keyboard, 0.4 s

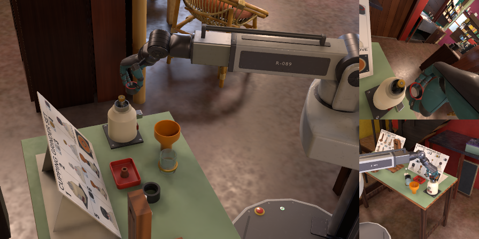R -110 920 1272, 0 100 0, -73 0 68, 36, tips 15 18 122, 24 70 123, 6 70 122, -8 28 64, -17 31 57. Camera 1132, 4 64 77, 100 -6 0

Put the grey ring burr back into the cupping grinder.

> a29 f3 s19 x14
